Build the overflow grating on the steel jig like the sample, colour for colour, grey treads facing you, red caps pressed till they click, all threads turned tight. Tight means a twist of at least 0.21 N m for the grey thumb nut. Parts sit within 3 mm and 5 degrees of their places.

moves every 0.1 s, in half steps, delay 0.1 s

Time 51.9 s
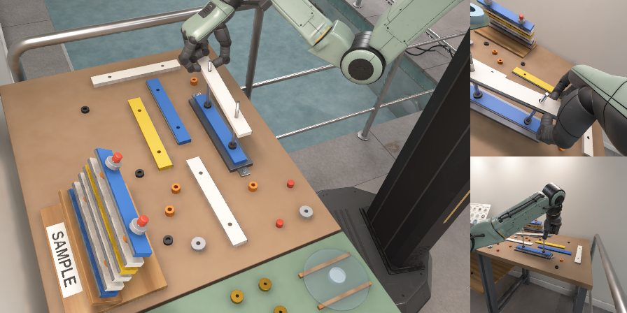C549 R498678470507598483410499457015t523532627i523579629m508554576r487551568e590659468

R502524500
R502524500
R502524498
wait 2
R502512498t500508498i501491498
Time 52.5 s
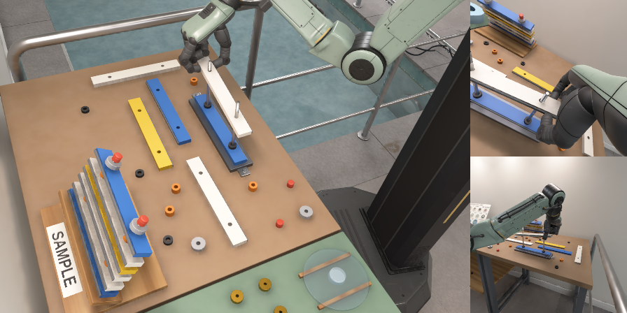C549 R498678470507598483410499457015t523532628i523579628m508554576r487551568e590659467

R502502498t500500499i500499500
R502500500t500499500i500499500
Ri500499500
Rt500499500i500499500
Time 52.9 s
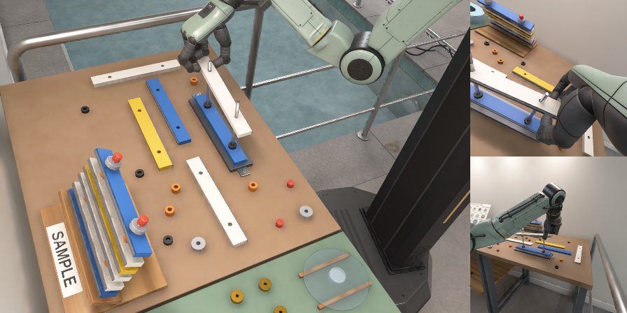C549 R498678470508598483410500457017t523531628i523581629m508554576r487551568e590659468

R502500498t500499499i500500499
R500492498t500494501i500504499m500500501r500500501
R503482495t500490502i499508500m500499506r500498506
R508466481504500501500t500493500i499509501m500498509r500499506
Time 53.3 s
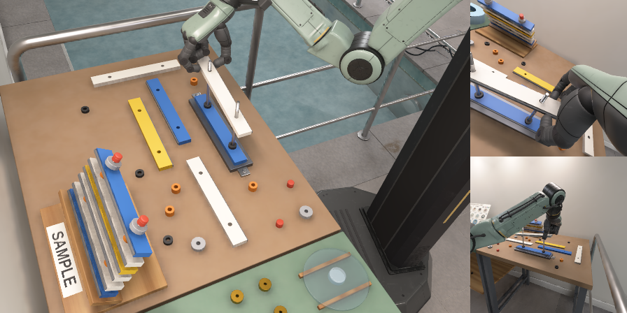C549 R498677470508598483410500457021t523529628i523583629m508554576r487551568e590659468

R516456462507502504500t499497500i499505502m500498509r500499507
R530462433513502507500i500501501m500500507r500499506
R543476409517500507500m500500504r500499505
R548496402519498508500t500501500i500499500r500499503
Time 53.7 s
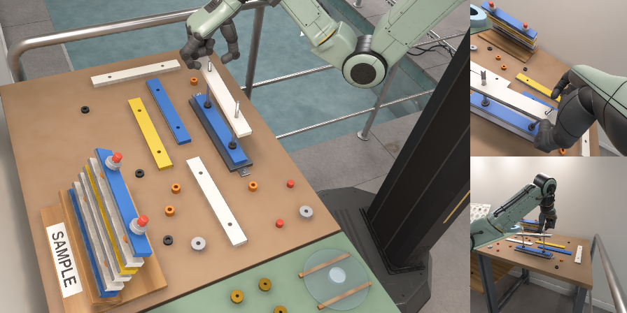C549 R502669461505599489409500458031t522522629i522591630m508552587r487549576e592660463

R548516404519498508500m500500501
R541528420515498507500
R528534442509498506500m500500501
R515538468504500503500
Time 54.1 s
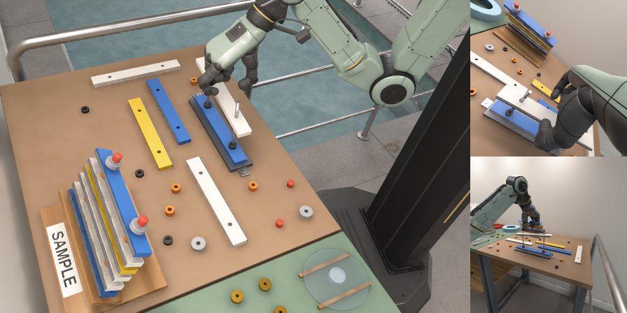C549 R511671442499600503410501457029t522523629i522590630m508552589r487548579e606664454

R506538489
R500534498
R500532500
R500524500
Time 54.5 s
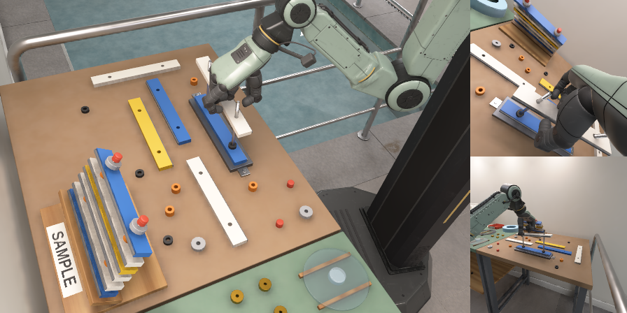C549 R513679438498600505410501457029t522523629i522590630m508552590r487548579e613665453

R500516500
R500508500
hold
hold
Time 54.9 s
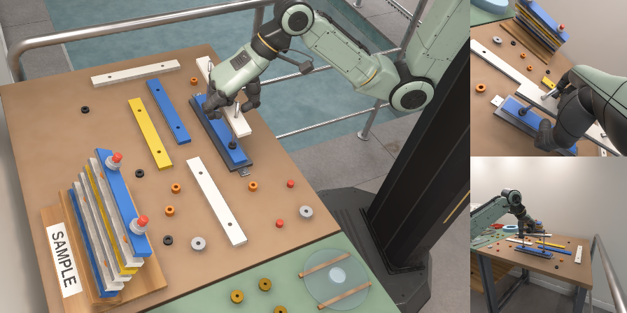C549 R513683438498600505410500457029t522523629i522590630m508552589r487548579e615665453

R502504500t500503500i500497500
Rt500504500i500495500
hold
Rt500504500i500495500
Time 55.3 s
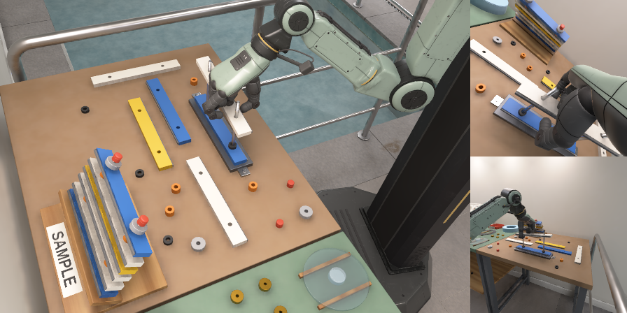C549 R513683438498600505410500457025t522526629i522586630m508552589r487548579e616666453

Rt500504500i500495500
hold
Rt501503500i500500501
Ri500501500
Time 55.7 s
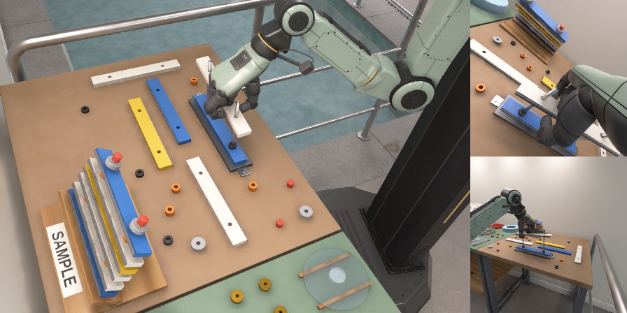C549 R513683438498600505410500457018t522530629i523582631m508552589r487548579e616666453

Rt500502500
Rt500504498i501492497m500500499r500500499
Rt501512495i502485494m500500496r500500497
Rt502519492i504479491r500500496
Rm500500496
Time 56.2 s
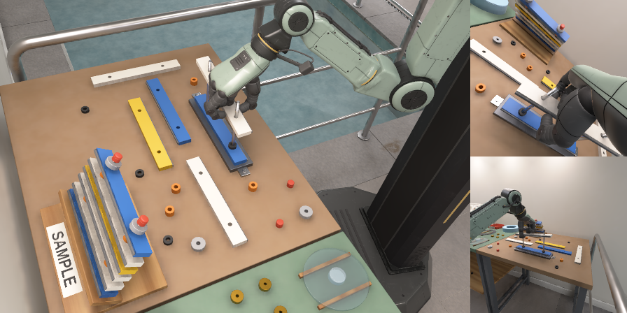C549 R513683438498600505410500457016t522532628i523580630m508553587r487548578e616666453

Rt502520492i504481491m500500496r500500497
Rr500500497
Rm500500496r500500497
Ri502481492m500500497r500501497
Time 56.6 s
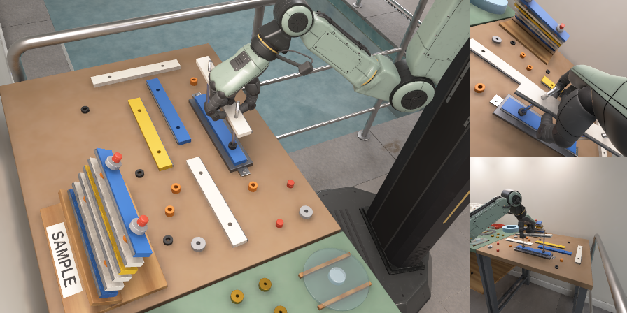C549 R513683438497600504410500457013t523534629i525579629m508553582r487548573e616666453

Rm500500497r500501497
R506494499i502482493m500500497r500501497
R504492499498498498500
R504490499495498497500m500501497r500501498
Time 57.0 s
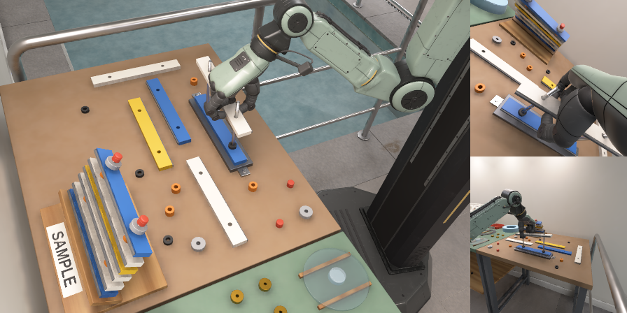C549 R513683438498600504410500457012t522534629i523578629m508553578r487550569e616666453

R504488499495500497500
R504484499495500495500
R504482499495500495500r499501499
R504480499495500497500
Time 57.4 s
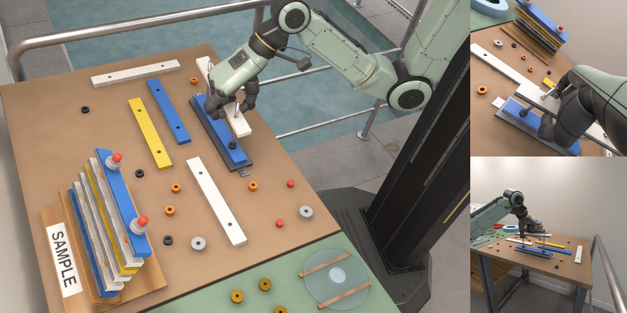C549 R513683437500600500410500457013t522534630i523579630m508554575r487550568e615666453

R504478499495500497500t503519489
R504476499495500497500
R504474499
R502474498496500499500i504480490
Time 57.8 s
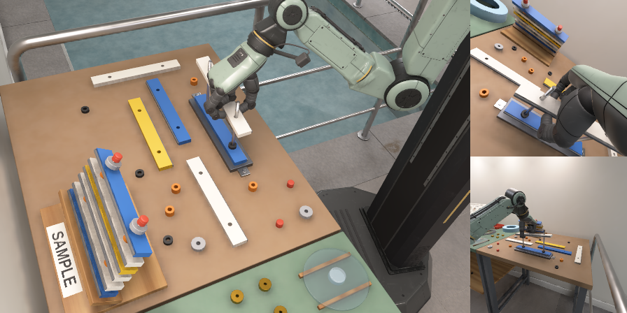C549 R513683437502600496410500457014t522534631i523579631m508554575r486551567e614665454

R502474498
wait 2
R503474496
R505472497
R505470497
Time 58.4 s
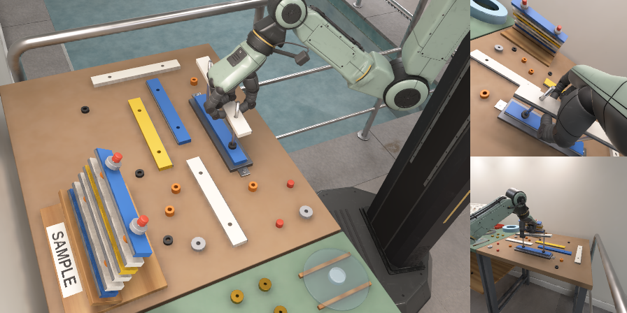C549 R513683437503600494410500457014t522533631i523580631m508554575r486551567e613665454

R503470495
R503474495
R501478496t502518490i504478487
R501478496
